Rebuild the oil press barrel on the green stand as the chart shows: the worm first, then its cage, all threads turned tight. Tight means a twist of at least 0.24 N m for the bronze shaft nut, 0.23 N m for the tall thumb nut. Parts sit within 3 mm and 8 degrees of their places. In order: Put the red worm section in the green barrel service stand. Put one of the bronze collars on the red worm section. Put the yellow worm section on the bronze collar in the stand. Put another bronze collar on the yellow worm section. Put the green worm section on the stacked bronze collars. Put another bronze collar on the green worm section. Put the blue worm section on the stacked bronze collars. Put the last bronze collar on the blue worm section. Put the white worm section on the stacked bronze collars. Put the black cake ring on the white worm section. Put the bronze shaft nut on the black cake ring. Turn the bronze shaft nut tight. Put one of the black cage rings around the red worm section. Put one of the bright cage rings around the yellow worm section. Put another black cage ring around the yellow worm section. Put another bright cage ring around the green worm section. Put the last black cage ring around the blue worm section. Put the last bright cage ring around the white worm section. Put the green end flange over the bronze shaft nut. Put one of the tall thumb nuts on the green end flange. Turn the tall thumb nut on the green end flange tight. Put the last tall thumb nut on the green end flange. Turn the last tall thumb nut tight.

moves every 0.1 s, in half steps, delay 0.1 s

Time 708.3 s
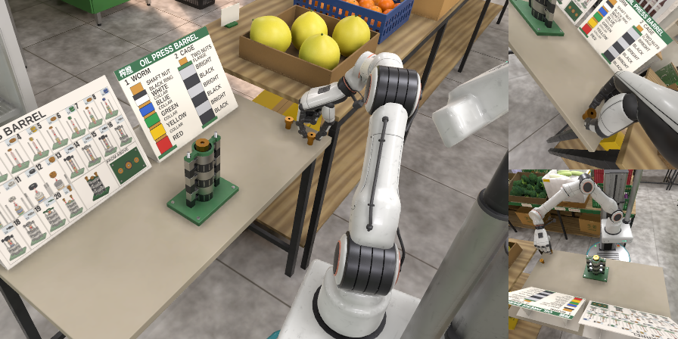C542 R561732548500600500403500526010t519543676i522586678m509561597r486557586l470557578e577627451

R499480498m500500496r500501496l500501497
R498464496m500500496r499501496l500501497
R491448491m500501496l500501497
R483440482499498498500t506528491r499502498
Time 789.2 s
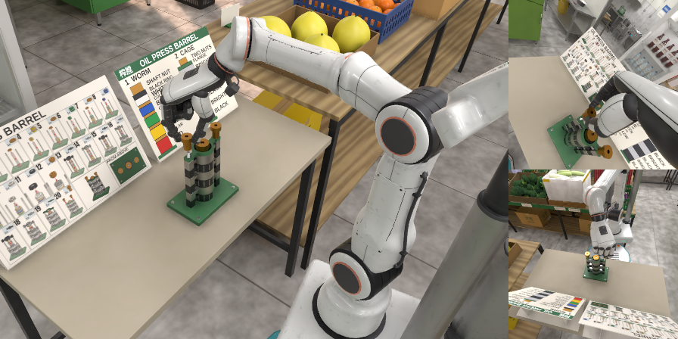C542 R468676471500600500401500512010t523544676i523587678m510564589r486560580l469559573e567604391

hold
hold
R503504501501500502500
R504510500503500505500
R504512500
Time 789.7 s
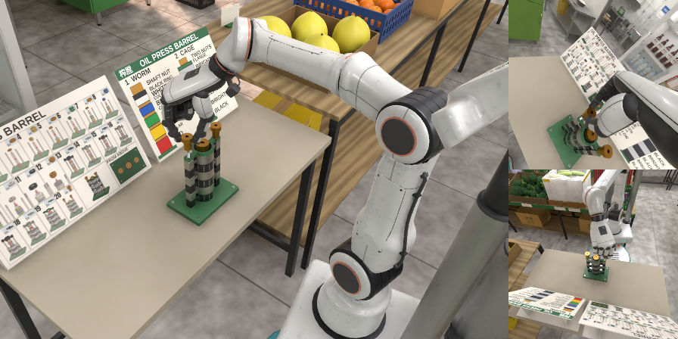C542 R469677471498600501401498512010t523544676i523587678m510564589r486560580l469559573e568604391

R504510498
R502512499
R500514500
R500514500
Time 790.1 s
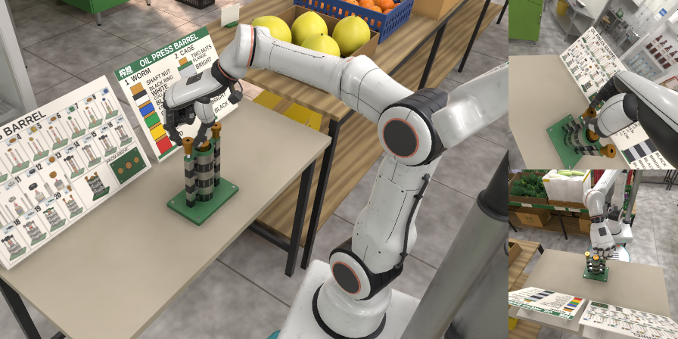C542 R469680471497600502401497512010t523544676i523587678m510564589r486560580l469559573e568604391

R502514499
R502508499
hold
hold
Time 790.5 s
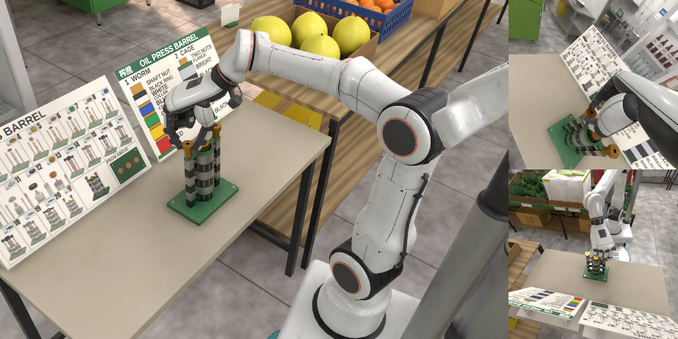C542 R469682471497600502401497512010t523544676i523587678m510564589r486560580l469559573e568604391

R502500499502518499500
R502502499502538499500
R502502499500548500500
R502502499500550500500
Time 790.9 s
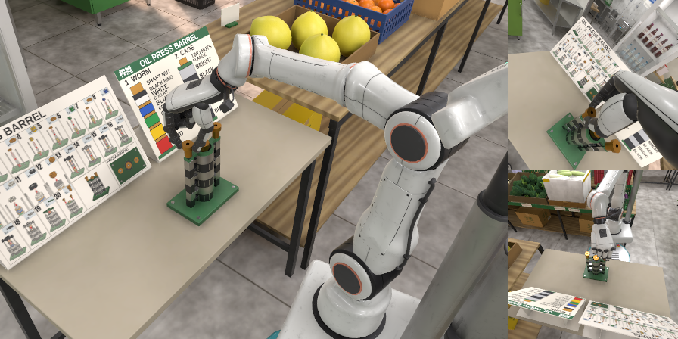C542 R469682471498600502406498534010t523545676i523587678m510564589r486560580l469559573e571604387

R502502499502548499500
R502502499502546499500
R502502499502546499500
R501502497502546499500
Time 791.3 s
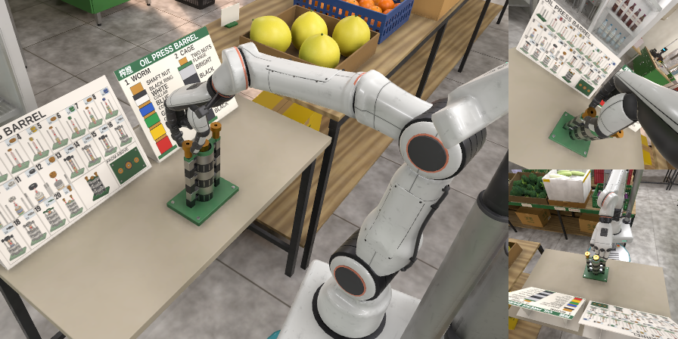C542 R469682471498600502424497565010t523545676i523587678m510564589r486560580l469559573e576605384

R501502497502546499500
R500502500501550497500t503525492i503473490
R500502500499556498500
R500502500499562498500
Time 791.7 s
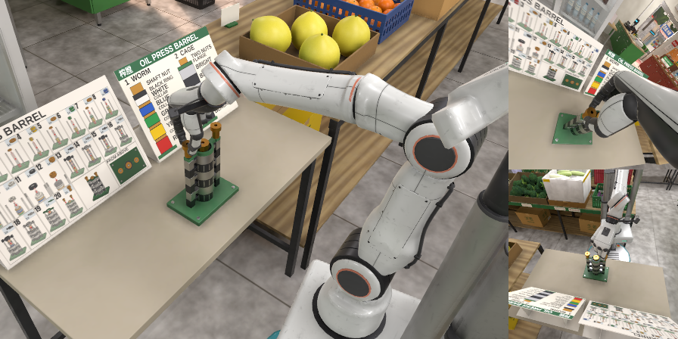C542 R469682470499600502453497588010t524545676i522587678m510564589r486560580l469559573e576605386

R500500500501568497500
R500500500501572497500
R500500500501572497500
R500500500500572496500
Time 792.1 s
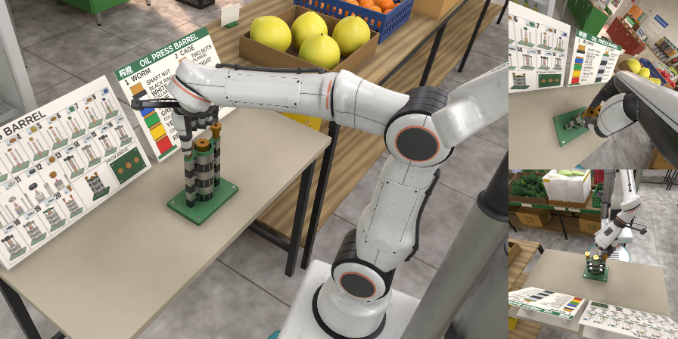C542 R469682470500600503503497600010t524544676i522587678m510564589r486560580l469559573e566604392

R498500501498572496500
R498500501498572496500
R500500500498572496500t501525492
R500500500499574498500
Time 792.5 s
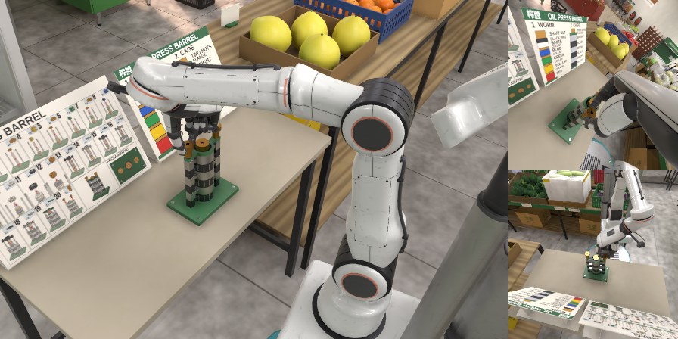C542 R469682470502600502554497584010t524544676i522587678m510564589r486560580l469559573e549606399

R500500500499574498500
R499500503497572497500
R499500503497572497500
R501500502499570498500
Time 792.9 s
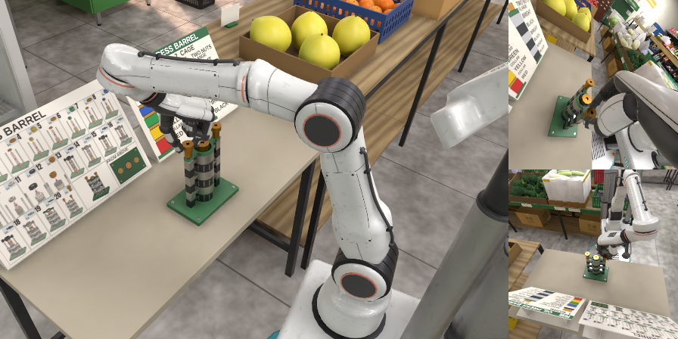C542 R469682471503600500590497544010t523544676i522587678m510564589r486560580l469559573e533612407

R500500500499566498500
R500500500497556499500
R501500502498534501500
R500500500498512501500
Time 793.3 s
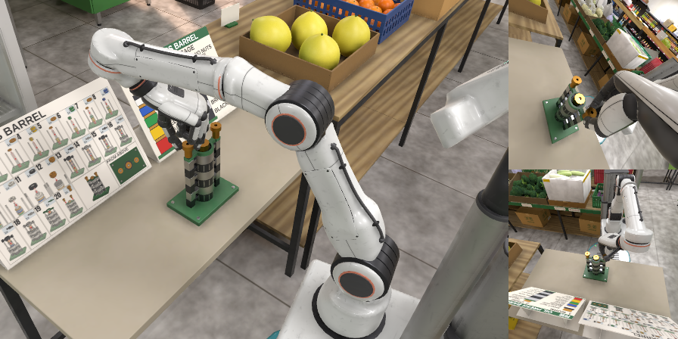C542 R469682471503600500600497506010t522545676i522588678m510564589r486560580l469559573e525618414

hold
hold
R503498501500502504500t501521494i504476492
R504498500501504506500t500509498i501490497
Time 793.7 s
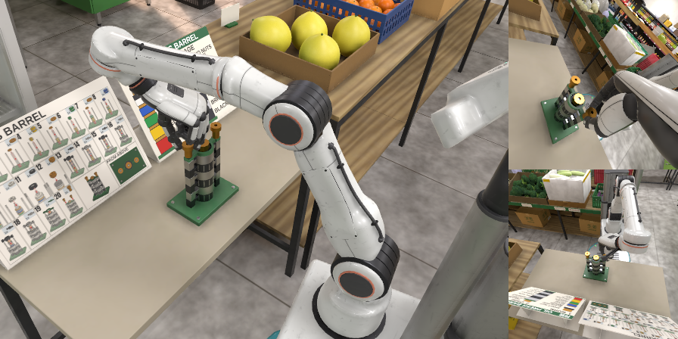C542 R469682471502600499600498504010t522545676i522588678m510564589r486560580l469559573e525618414

R504498498502504504500t501500500i500501500
R502498499t501500500
R502498499500502500500t501499500i500502500
R503498501498498501500t500499500i500502500
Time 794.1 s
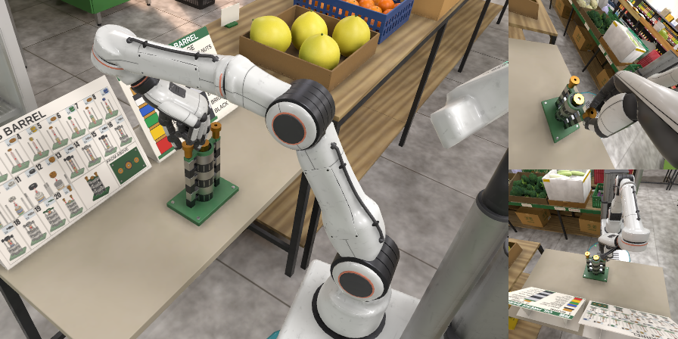C542 R469682471501600500600499502013t522542676i522590678m510564589r486560580l469559573e526618414

R503498501498478501500t500496500i499505500m500500501r500500501l500500501
R502498499501454502500t500495500m500500503r500498506l501498505
R503498497501436502500i500503500m499498510r500498505l500498504
R502496499501428502500t499499500m499499506r500496506l501496505
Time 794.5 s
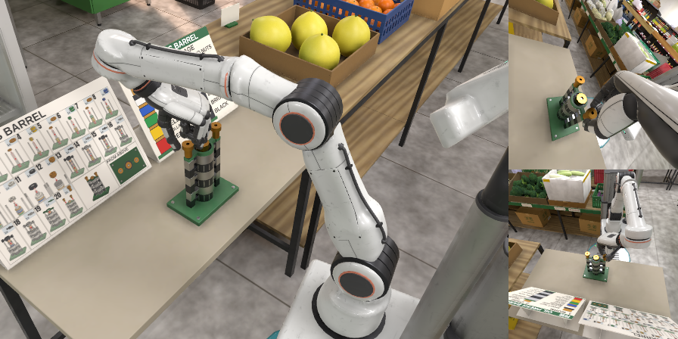C542 R469682471501600499595500532020t522537676i521595678m509563593r486559585l469557577e531614409

R502496499501426502500m499499509r500499507l501497504
R502496499503426501500m500500508l501498504
R502498499503424501500m500500508r500501505
R502498499501424502500m500500503l501500502
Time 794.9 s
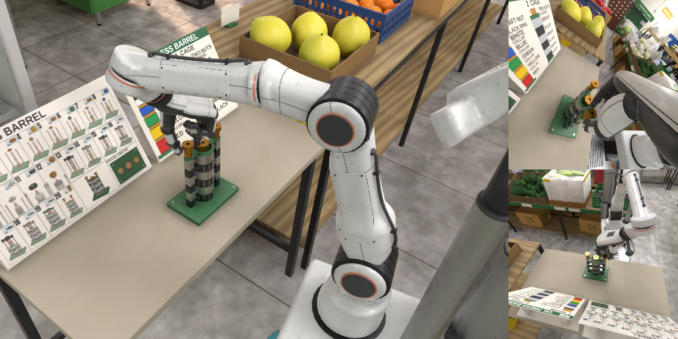C542 R469682471501600499569500572020t521538676i522596678m509562603r486557591l470554581e541609403

R501496497501424502500m500500502l501501502
R501496497502424504500m500500501
R504496498502426504500l500501501
R504498498502426504500l500501501
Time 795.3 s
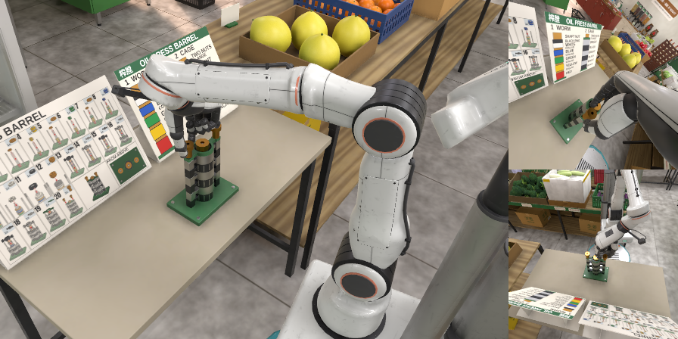C542 R468682471502600499512500599020t521538676i522596678m509561605r486557594l470555584e562604394

R502498499502424504500
R502498499500426504500
R502496499499430503500
R502496499501436502500
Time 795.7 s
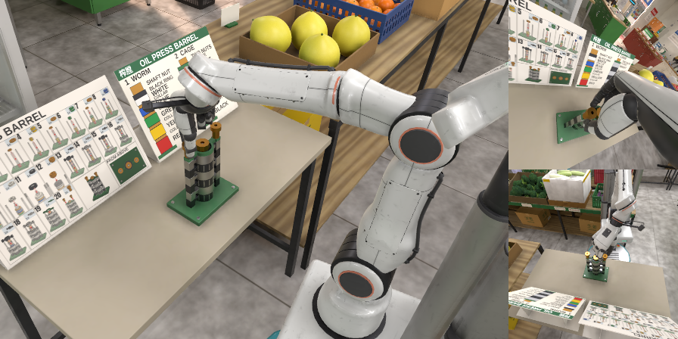C542 R468682470502600499459501591020t521538676i522596678m509561605r486557594l470556584e573604388

R503498501502442504500
R503498501500446504500
R503498501500450504500
R503498501499452503500
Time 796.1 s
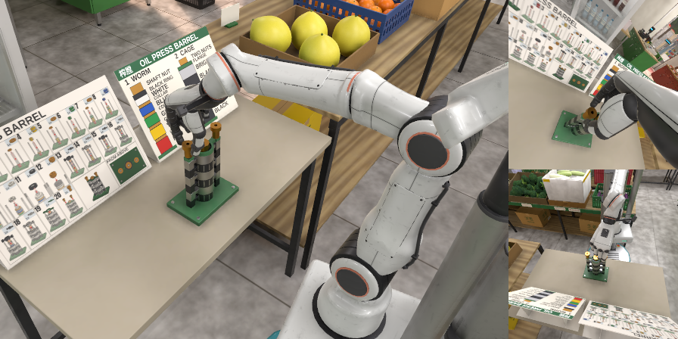C542 R468682471501600500426501567020t521538676i522596678m509561605r486557594l470556584e574605386

R503498501499452503500
R501498502499450503500
R500498500499448503500
R500498500499448503500
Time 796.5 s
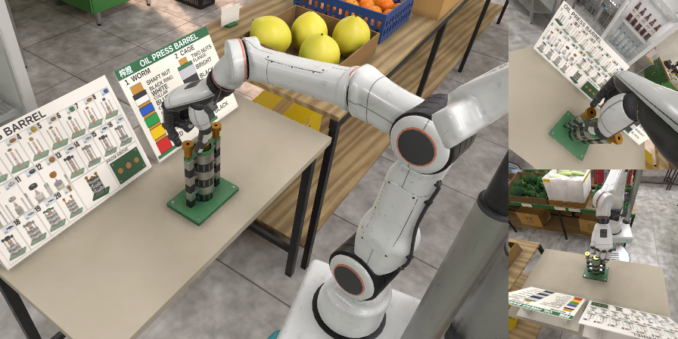C542 R469682471501600501406500535020t521538676i522596678m509561605r486557594l470556584e571604388

R500498500498444501500
R500500500498438501500
R501500502498432501500
R501500502497428499500
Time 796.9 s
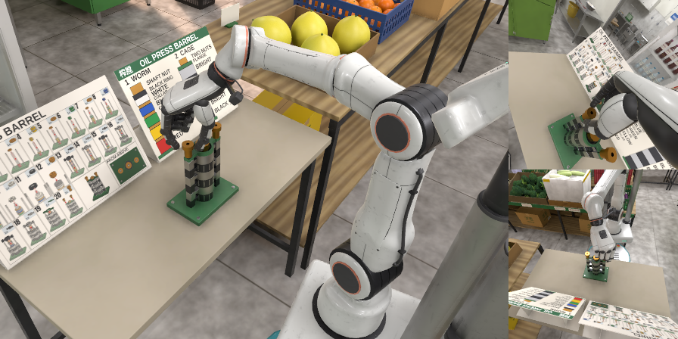C542 R469682471500600502400500490020t521538676i522596678m509561605r486557594l470556584e563604396

R500500500496426500500
R500500500497424499500
R502498499497424497500
R502500499497426497500
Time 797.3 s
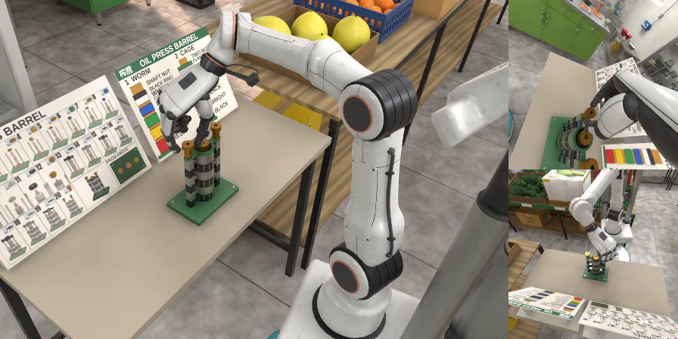C542 R469682471499600502421501439020t521538676i522596678m509561605r486557594l470556584e553607411

R500500500497430497500
R500500500497438497500
R500500500497454497500
R499500498497476497500
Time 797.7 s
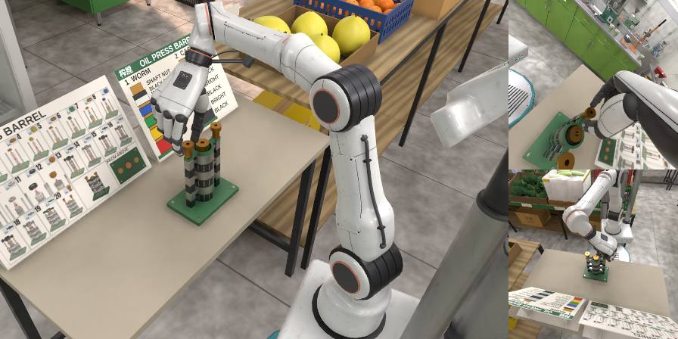C542 R469682471499600501456500410020t521538676i522596678m509561605r486557594l470556584e543612421

hold
hold
hold
hold
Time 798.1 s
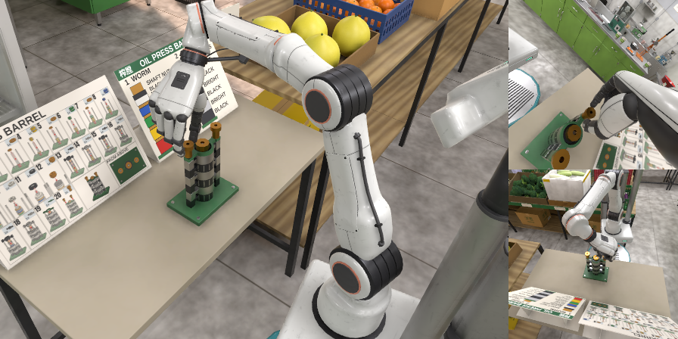C542 R468682471500600500458500409020t521538676i522596678m509561605r486557594l470556584e542613422

hold
R504498498
hold
R504498498
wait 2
Rt500501500i500497500
R502498499500502500500t500505500i500494500
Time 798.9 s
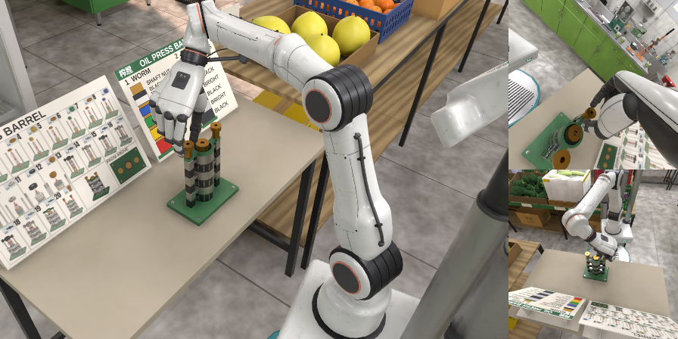C542 R469682471500600500458500409019t521538676i522595678m509561605r486557594l470556584e542613422

Ri500494500
R502498499500502500500t500504500i500494500
R502498499500504500500t500504500i500494500
R502498499503506501500t500504499i500494498
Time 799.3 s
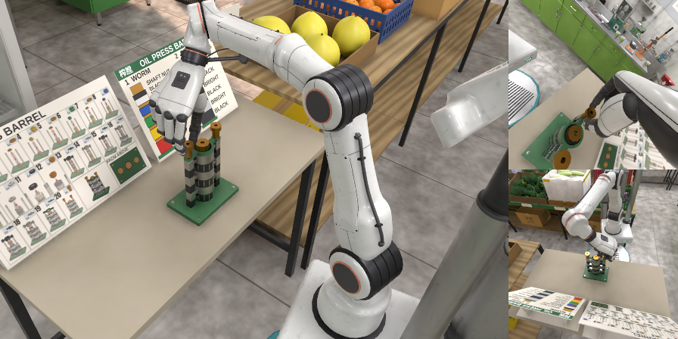C542 R469682471500600500456500410012t521542677i522589679m509562605r486557594l470556584e542613422

R502498499503520501500t501514496i502485495m500500496r500500497l500500497
R502500499500536500500t502523492i504476491m500499495r500500496l501500496
R503498501500554500500t503526491i505474490m500500495r500500496l501501496
R502498499501568502500t504526491i505473490m500500495r500500496l501501496
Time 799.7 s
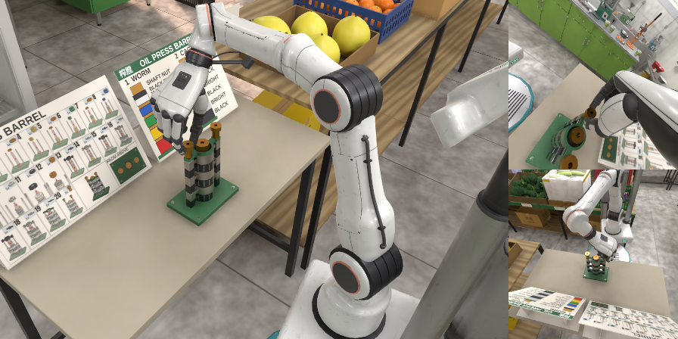C542 R469682471501600500435501424009t520544676i523587678m509561601r486557590l470556580e547610417

R504498498502574504500t504526492m500500495r500500496
R504498498502576504500m500500496r500501496l500501497
R502498499503576503500t506526492m500500496r499501496l500501497
R502498499503576503500m500500496r499501496l500501497
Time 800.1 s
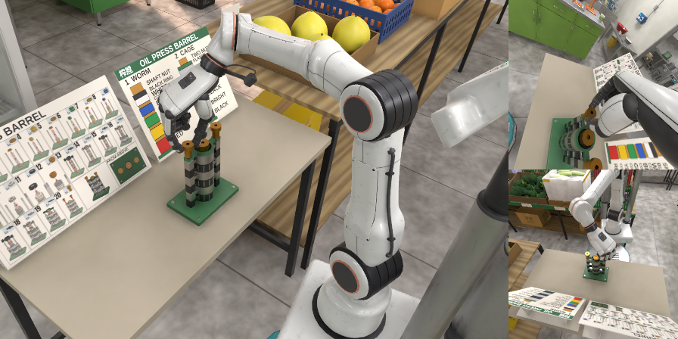C542 R468682471501600499405501470009t519544676i524587678m509562595r486558585l470558576e558605403

R504498498503572503500i503474491m500500496r499501496l500501497
R504498498503570501500m500501496l500501497
R502498499503566501500r500502498l500501498
R502498499503560501500t507526492m500502498r500502498
